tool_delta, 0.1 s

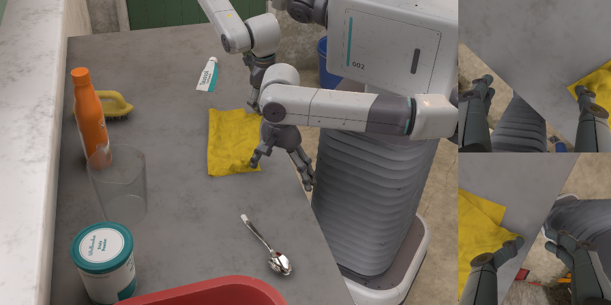R 96 823 1158, 9 99 8, 76 -12 64, 32, tips 0 -25 145, 12 24 146, -12 24 147. L 115 821 886, 6 100 -4, -83 8 55, 126, tips 0 75 145, 12 -74 147, -12 -74 147. Camera 843, -1 65 76, 100 1 0

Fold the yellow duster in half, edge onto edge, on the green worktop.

R513499500500500496501t500499500i500500500m500500500 L500500501501500500500t500500500
